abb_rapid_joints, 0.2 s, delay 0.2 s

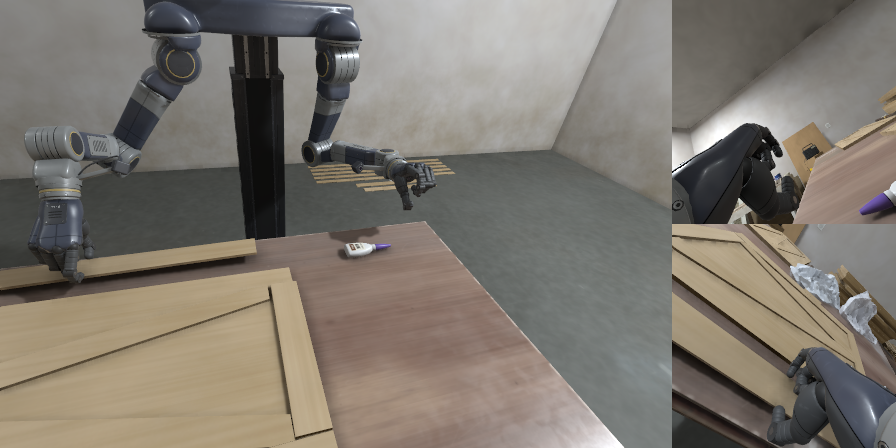R joints 76 41 -60 96 41 -77 -5, 494 -394 15, 0 0 -100, 100 0 0, 27, tips 17 18 107, 17 76 108, 6 44 70, -10 41 63, -21 40 56. L joints 17 -11 10 110 96 -29 -87, 507 286 105, 89 -7 -45, -46 0 -89, 17, tips 17 -25 107, 17 -70 107, 6 -43 74, -10 -40 66, -21 -39 60. Torso joints 480. Camera 1094 -105 490, -78 27 -56, 28 96 7
T_ROB_R: MoveAbsJ [75.5,40.7,-59.9,96.3,41.4,-76.9,-4.7], vmax, fine, tool0;
T_ROB_R: g_MoveTo 27.3;
T_ROB_R: Set_thumb [16.6,17.7,107.0];
T_ROB_R: Set_index [16.5,76.5,107.8];
T_ROB_R: Set_middle [6.0,43.7,69.7];
T_ROB_R: Set_ring [-9.6,41.1,62.6];
T_ROB_R: Set_little [-21.2,39.5,56.3];
T_ROB_L: MoveAbsJ [17.1,-10.6,10.0,109.9,95.7,-29.3,-86.6], vmax, fine, tool0;
T_ROB_L: g_MoveTo 16.7;
T_ROB_L: Set_thumb [17.0,-24.8,106.8];
T_ROB_L: Set_index [17.1,-69.5,107.2];
T_ROB_L: Set_middle [6.0,-43.4,73.9];
T_ROB_L: Set_ring [-10.1,-40.0,66.3];
T_ROB_L: Set_little [-21.2,-39.3,59.8];
Set_torso [480.0];

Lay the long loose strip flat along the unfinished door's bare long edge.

T_ROB_R: MoveAbsJ [67.4,47.5,-56.2,95.4,42.8,-80.8,1.9], vmax, fine, tool0;
T_ROB_R: g_MoveTo 12.7;
T_ROB_R: Set_thumb [16.6,25.1,105.6];
T_ROB_R: Set_index [17.5,68.4,105.8];
T_ROB_R: Set_middle [6.0,43.7,67.0];
T_ROB_R: Set_ring [-10.6,42.0,59.3];
T_ROB_R: Set_little [-21.2,40.0,54.7];
T_ROB_L: g_MoveTo 17.4;
T_ROB_L: Set_thumb [16.8,-24.5,107.1];
T_ROB_L: Set_index [17.1,-69.6,107.3];
T_ROB_L: Set_middle [6.1,-43.4,73.6];
T_ROB_L: Set_ring [-10.3,-40.1,66.2];
T_ROB_L: Set_little [-20.9,-39.3,60.2];
